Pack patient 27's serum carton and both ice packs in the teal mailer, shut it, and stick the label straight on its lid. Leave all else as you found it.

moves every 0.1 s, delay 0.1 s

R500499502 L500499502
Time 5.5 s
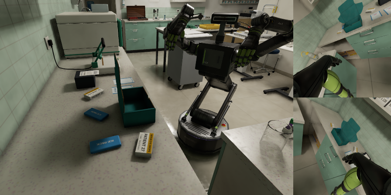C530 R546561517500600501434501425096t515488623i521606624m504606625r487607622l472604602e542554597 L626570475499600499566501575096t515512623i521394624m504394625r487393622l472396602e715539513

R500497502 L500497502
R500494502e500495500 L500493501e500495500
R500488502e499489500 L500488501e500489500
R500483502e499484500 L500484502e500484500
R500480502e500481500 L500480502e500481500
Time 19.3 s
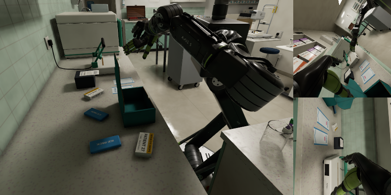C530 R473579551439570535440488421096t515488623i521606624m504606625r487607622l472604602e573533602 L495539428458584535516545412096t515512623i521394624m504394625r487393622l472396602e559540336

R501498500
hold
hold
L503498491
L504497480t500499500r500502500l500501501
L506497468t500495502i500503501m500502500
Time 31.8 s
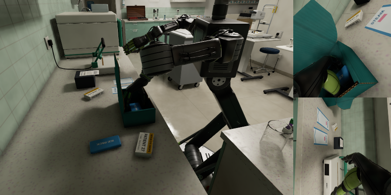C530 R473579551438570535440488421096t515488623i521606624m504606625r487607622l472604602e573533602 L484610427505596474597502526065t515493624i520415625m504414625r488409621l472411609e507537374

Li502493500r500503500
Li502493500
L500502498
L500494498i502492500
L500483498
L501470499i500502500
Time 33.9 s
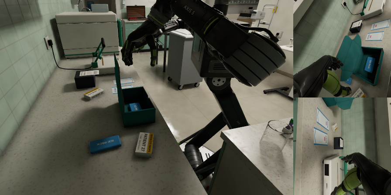C530 R473579551439571535440488421096t515488623i521606624m504606625r487607622l472604602e573533602 L494545395499599484594495466071t515496625i521411626m504410625r488410622l472410609e556527337

L480511456502515499500m500499500r500499500
L477521461502515499500m500499500r500499500
L476529466502515499500m500499500r500499500
L476534472502515499500t500501500i500499500l500499500
L476539478502516499500m500499500r500499500
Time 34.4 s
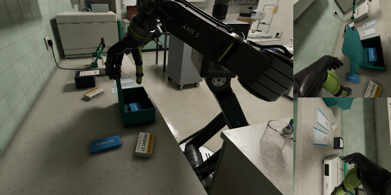C530 R473579550439571535440488421096t515488623i521606624m504606625r487607622l472604602e573533602 L483552372498599489580495440074t515498625i521409626m504409625r488408622l472407608e564533335

L476541483502516499500t500502500i500498500m500499500r500499500l500498499
L478543488503515500500t500501500m500499500r500499500l500498499
L479545491503515500500t500501500m500499500r500499500e479499506
L480546495502515499500e475499507
L482545498502515500500e471502509
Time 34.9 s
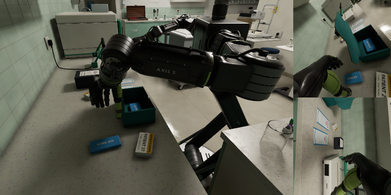C530 R473579550439571535440488421096t515488623i521606624m504606625r487607622l472604602e573533602 L470576363498600495559497420077t515499625i521407626m504407625r488407622l473408608e556534337

L486546501502514499500e469505511
L488542503502513500500
L493532503502510500500
L497522502501507500500
L500510502
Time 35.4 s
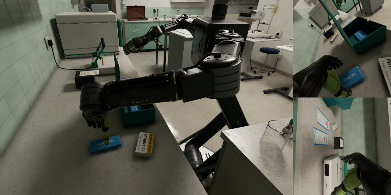C530 R473579550439571535440488421096t515488623i521606624m504606625r487607622l472604602e573533602 L461601363500600500537500407078t515500625i521407626m504407625r488407622l473408608e539538343

hold
hold
hold
L501499500500501500500
hold
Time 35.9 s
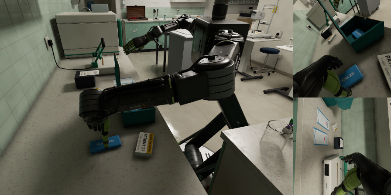C530 R473579550439571535440488421096t515488623i521606624m504606625r487607622l472604602e573533602 L461602363499600500535500406078t515500625i521407626m504407625r488407622l473408608e539538343

L501502500
L501507500
L501511500t500498500m500501500r500502500l499499500
L501512501t500491501i500503500m500502500
L501512501t500496500m500503500r500503500l500501500
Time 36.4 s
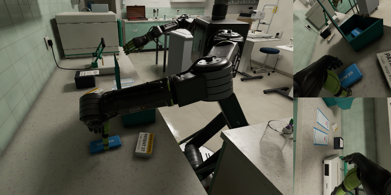C530 R473579550439571535440488421096t515488623i521606624m504606625r487607622l472604602e573533602 L461606363500600500534500406077t515499625i521407626m504407625r488407622l473408608e538539344

L501511500i500503500m500503500l500501500
L501508500t500498500
L501503500t500501500
Lt500495500i500502500m500502500
Lt500502500i500501500m501500500l501502501
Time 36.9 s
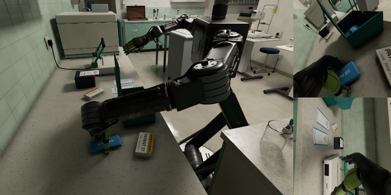C530 R473579550439571535440488421096t515488623i521606624m504606625r487607622l472604602e573533602 L461611363499600500534500406068t515494625i521411626m504411625r488410622l472409608e537541344

Lt500491500i500510500m500512500r500512500l500509501
Lt500491500i500510500l500508501
Li500510500m500511500r500511500
Lt500503500m500501500l500504500
Lt500498499i500501499m500501499r500501500l500506500
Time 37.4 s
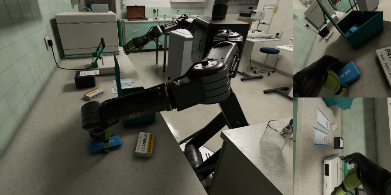C530 R473579551439571535440488421096t515488623i521606624m504606625r487607622l472604602e573533602 L461611363499600500534500406052t515488625i521420626m504421626r488421622l472417609e537541344

Lt500488498i500504499m500502499r500501500
Lt501479497i500508499m500505499r500501500
Lt501480497i500509499r500502500
Lt500480497i500512499m500508499l500503500
Lm500509499r500503499
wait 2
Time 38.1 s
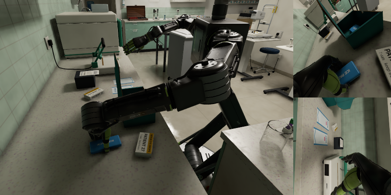C530 R473579550439571535440488421096t515488623i521606624m504606625r487607622l472604602e573533602 L461611363500600500534500406050t516486624i521421625m504421625r487422622l472425609e537541344

L502490500500499500500
L504479499500497500500
L514470493500491500500
L528468486500485500500
L539472479500482500500
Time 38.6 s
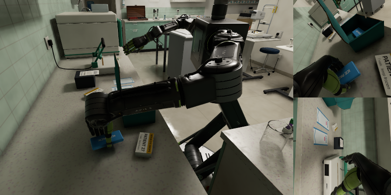C530 R473579550439571535440488421096t515488623i521606624m504606625r487607622l472604602e573533602 L467600360500600500546500411050t516486624i521421626m504422625r487422621l472425609e549538339

L545478476500481500500
L547482474500481500500
L546483475500482500500
Re498500500 L545482475500482500500e558509501
L545480476500481500500
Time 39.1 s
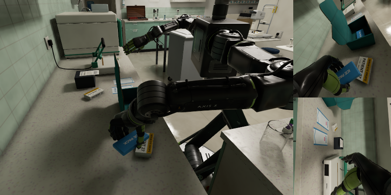C530 R473579550439571536440488421096t515488623i521606624m504606625r487607622l472604602e573533602 L490591347499600499572500431050t516486624i521421626m504422625r487422621l472425609e576538334

L544479477501482500500
L541479478500483499500
L531483483500487499500t499481497
L521488489500491499500
L510493495
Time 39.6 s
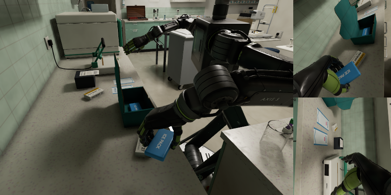C530 R473579550439570535440488421096t515488623i521606624m504606625r487607622l472604602e573533602 L511581336499600500590501456050t515486624i521421626m504422625r487422621l472425609e602542339

L502497499500499500500
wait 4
L500499501
hold
hold
L500499501 B496499504
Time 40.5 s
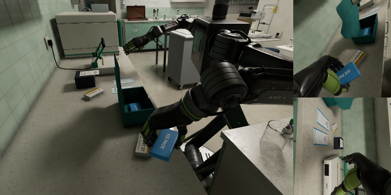C530 R473579550439571536440488421096t515488623i521606624m504606625r487607622l472604602e573533602 L512580335499600500591501458050t515486624i521421626m504422625r487422621l472425609e604542340

Li499510499m501507498r501502500 B485496515
Lt499482497 B470492529
Lt499481497 B459489539
Lt499480497 B455488544
B458489541
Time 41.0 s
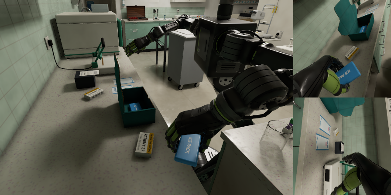C530 R478579543436571531446488416096t515488623i521606624m504606625r487607622l472604602e575534603 L533581332500600500594500465050t514486624i521421626m504422625r488421622l472425609e626542344

B468491532
B483495517
hold
Lt501481497r500502500
hold
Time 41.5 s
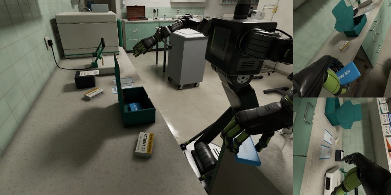C530 R487579537433570524455488412096t515488623i521606624m504606625r487607622l472604602e574533604 L562580331499600499597501474050t514486624i521422626m504422625r488421622l472425609e651541351

hold
hold
hold
hold
hold
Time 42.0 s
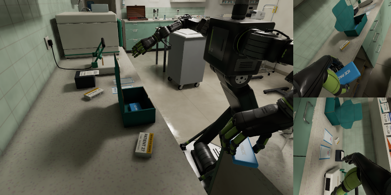C530 R486579536433570524455488412096t515488623i521606624m504606625r487607622l472604602e575533604 L562580331499600500597501474050t514486624i521421626m504422625r488421622l472425609e651542351

L497500501
L494500508500499500500
L488500517500497500500
L479500527500495500500
L471500535500494500500t502480497
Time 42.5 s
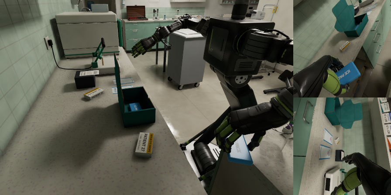C530 R486579536433571524455488412096t515488623i521606624m504606625r487607622l472604602e575533604 L558581334499600500597501476050t514486624i521421626m504422625r488421622l472425609e650541351

L466501541500494500500
L465502542500493500500
L465502542499492500500e469496488
L465501543500492500500e462498487
L465501543500493500500e457498487
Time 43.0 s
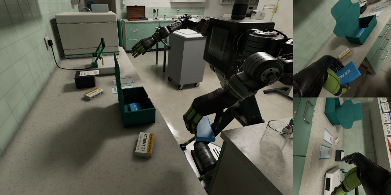C530 R486579536434571524455488412096t515488623i521606624m504606625r487607622l472604602e575533604 L540582355500600499599500488050t515486624i521421626m504422625r488422622l472425609e639537345

L465501542500493500500
L466501542500492500500
L466501542500492501500
L465501542500493501500
L465501542500493500500e436498505
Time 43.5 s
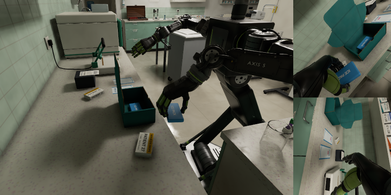C530 R486579536434571525455488412096t515488623i521606624m504606625r487607622l472604602e575534604 L521583378500600500600500502050t516486624i521421626m504422625r488422622l472425609e611537340

L466501542500492500500e436497511
L466501542500492501500e438499516
L466502542500493500500e441499523
L467500542499493500500
L468501541499493501500
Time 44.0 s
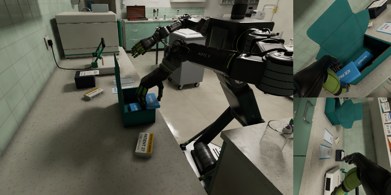C530 R485579536434571524455488412096t515488623i521606624m504606625r487607622l472604602e575533604 L501585401500600500599499515050t516486624i521421626m504422625r488422622l472425609e576536347

L470501537500494501500
L477501529500495501500
L485500519500496501500t500480497i500510498r500502499
L493499509
hold
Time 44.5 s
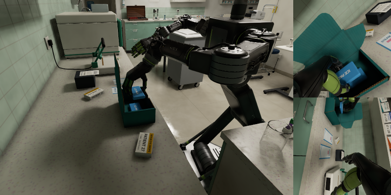C530 R485579537434571524455488412096t515488623i521606624m504606625r487607622l472604602e575534604 L486586419500600500597500526050t515486624i521421626m504422625r488422622l472425609e554537362

hold
Lt500479497m500508498
hold
L501499500
L502499499
hold
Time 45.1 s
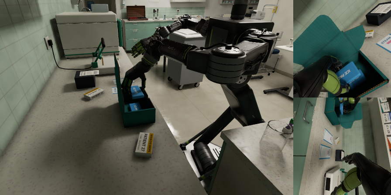C530 R485579536434571524455488412096t515488623i521606624m504606625r487607622l472604602e575534604 L485586420500600500597500526050t515486624i521422625m504422625r488422621l472425609e554537363

hold
hold
L501508499
L501519499e500506500
L501528499
L501532499
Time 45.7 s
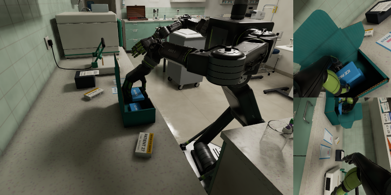C530 R486579537434571524455488412096t515488623i521606624m504606625r487607622l472604602e575534604 L486590419500600500597500526050t515486625i521422625m504422625r488422621l472425609e554539363

L501530499
L501523499
L502518499
L501515500t499484498i500508499m500506499r500501500
L501508500t500495500i500503500m500502500
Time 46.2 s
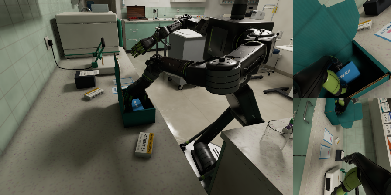C530 R485579536434571524455488412096t515488623i521606624m504606625r487607622l472604602e575533604 L486605419500600500597500526050t515487625i521422625m504422625r488422621l472425609e554546363

Lt500501500i500499500m500499500r500499500l500499500
Lt501503500i500496500m500497500r500497500l500496500
Lt500504500i500495500m500495500r500494500l500494500
L501500499t500506500i500493500m500492500r500493500l500487500
Lt500504500i500495500m500495500
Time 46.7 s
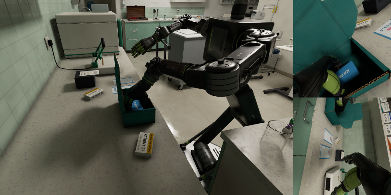C530 R485579536434571524455488412096t515488623i521606624m504606625r487607622l472604602e575533604 L485608419500600500597500526057t515490625i521418625m504419625r488419621l472422609e554547364

Lt500501500i500498500
hold
hold
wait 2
L501490499
L501480499e499487499
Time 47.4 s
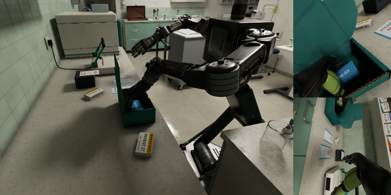C530 R485579536434571524455488412096t515488623i521606624m504606625r487607622l472604602e575533604 L485608419500600500597500526064t515493625i521414625m504414625r488414621l472411609e554547364

L501469499
L503462498t500501500i500499500m500499500r500498501l500499500
L511463490500502500500
L519469478500504499500t500502500i500498500m500497500r500497500l500498499
L524480465501507499500i500498500
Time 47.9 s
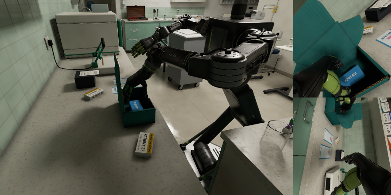C530 R485579537434571524455488412096t515488623i521606624m504606625r487607622l472604602e575534604 L487592418500600500597501525065t515493625i521413625m504413625r488412622l472411609e556539361

L526490458501508500500t500503500i500497500m500497500r500498500l500496499
L523498454500509500500e549498470
L518502452500509500500t500503500i500497500m500498500r500498500l499495498e547498476
L511505451501509499500e544500481
L506507450501509499500t500503500i500498500m500497500r500497500l500496499
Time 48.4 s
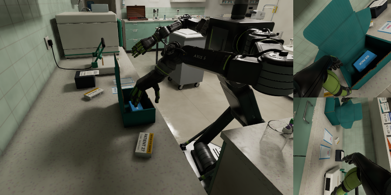C530 R486579536433571524455488412096t515488623i521606624m504606625r487607622l472604602e575533604 L499587395500600500599500510072t515497625i521410625m504410625r488409622l473409609e580537345

L501510451500509500500m500498500
L496513452500510501500i500498500m500498500
L493519457500509500500i500499500
L493522465500508500500l500499500
L496522479
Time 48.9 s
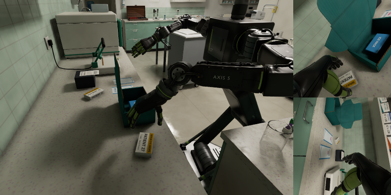C530 R486579536433571524455488412096t515488623i521606624m504606625r487607622l472604602e575533604 L499594369500600500600500493078t515500625i521407625m504407625r488407622l473406607e594539341

L499518491499502501500
L500510498
L501502500
L501499500500500500500
hold
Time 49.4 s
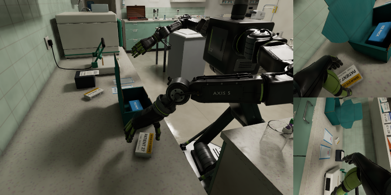C530 R486579536434571524455488412096t515488623i521606624m504606625r487607622l472604602e575534604 L497602363500600500599500488078t515500625i521407625m504407625r488407622l473406607e593541341

hold
L501505500
L501511499r500501500l500501500
L501513499t500495500i500503500m500502500
L500512500t500497500i500504500m500504500r500504500l500502501
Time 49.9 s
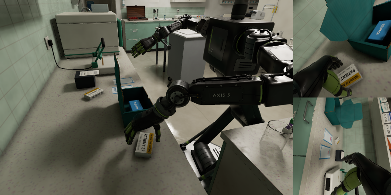C530 R486579536434571524455488412096t515488623i521606624m504606625r487607622l472604602e575533604 L497606362500600500599500488078t515500625i521407625m504407625r488407622l473408608e593542342

L500512500i500502500m500502500r500503500l499499500
L501512500t500491500i500506500m500504500
Lt500497500i500503500m500501500
Lt500490500i500506500m500504500
L502501500t500504499i500498500m500500501
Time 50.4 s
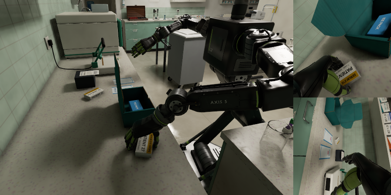C530 R486579536434571524455488412096t515488623i521606624m504606625r487607622l472604602e575533604 L497611362500600500599500488065t515492625i521413625m504411625r488410622l472408608e592543342

Lt500497499i500506500m500506500r500506500l500505501
Lt500497500m500512500r500512500l500512501
Li500505500r500512500l500511500
Lt500495500i500505500m500505500r500505500l500503500
Lt500501500i500505500m500499500r500503500l500502500
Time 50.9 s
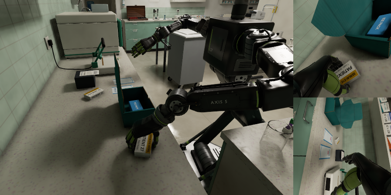C530 R486579536434571524455488412096t515488623i521606624m504606625r487607622l472604602e575533604 L497611362499600500599501488055t515488624i521417625m504420625r488420622l472420609e592543342

Li500505500r500500499l500501500
Li500505500
Lt500495500i500502500m500501500r500501500l500502500
Lt500486499i500506500m500504500l500500499
Lt501479497i500509499m500506499r500502500l500501500
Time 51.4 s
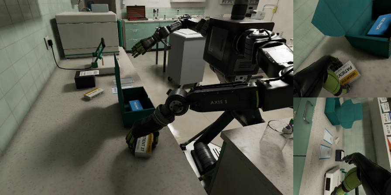C530 R486579536434571524455488412096t515488623i521606624m504606625r487607622l472604602e575533604 L497611362499600500599501488053t515488624i521420625m504420625r487421621l472422609e592543342

Lt501480497i500511499r500503500
Lt500480497i500513499m501508499l500503500
Li500514498r500504499
hold
hold
